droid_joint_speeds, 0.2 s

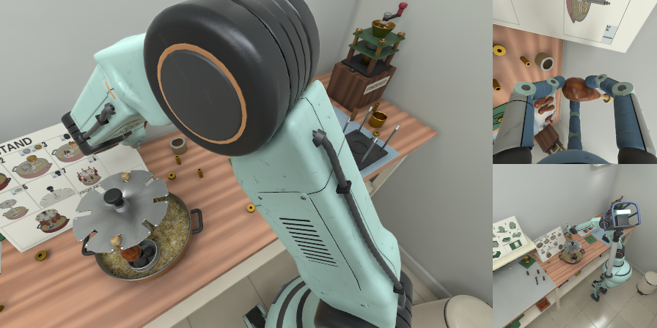R joints -29 23 99 -77 40 114, 610 173 234, 73 -27 -63, 54 -35 77, 37, tips 0 -26 146, 23 14 146, -23 13 146. Torso joints 286. Base. Head -32 52. Camera 36 170 670, 52 -33 -79, -53 -85 0

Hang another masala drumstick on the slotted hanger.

[-0.47, 0.36, -0.28, -0.30, 0.53, 0.59, 0.85, 0.000, 0.000, 0.000, 0.005, -0.004, -0.003, 0.000, 0.000, 0.000, 0.000, 0.000, 0.000, 0.00, 0.00, 0.00]
